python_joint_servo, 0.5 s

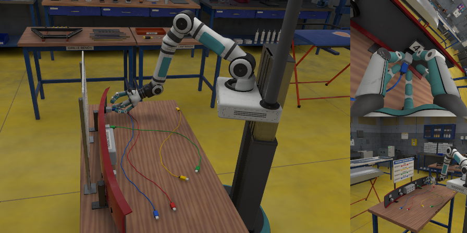R joints 16 55 110 -40 -56 118, 714 -43 92, 87 31 -39, 21 -94 -28, 40, tips 0 -29 146, 26 -8 146, 16 22 146, -16 23 146, -27 -10 146. Torso joints 786. Base. Camera 311 1441 910, 4 -87 -50, -99 -8 7
arm.servo_j([0.271, 0.963, 1.925, -0.700, -0.971, 2.055])
arm.gripper.move(0.040)
arm.move_thumb(0.000, -0.029, 0.146)
arm.move_index(0.026, -0.008, 0.146)
arm.move_middle(0.016, 0.022, 0.146)
arm.move_ring(-0.016, 0.023, 0.146)
arm.move_little(-0.027, -0.010, 0.146)
torso.move(0.786)
base.move(0.000, 0.000, 0.000)

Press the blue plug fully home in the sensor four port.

arm.servo_j([0.306, 1.008, 1.960, -0.685, -1.122, 2.001])
arm.gripper.move(0.034)
arm.move_thumb(0.000, -0.023, 0.147)
arm.move_index(0.022, -0.007, 0.147)
arm.move_middle(0.014, 0.020, 0.147)
arm.move_ring(-0.015, 0.021, 0.147)
arm.move_little(-0.023, -0.007, 0.147)
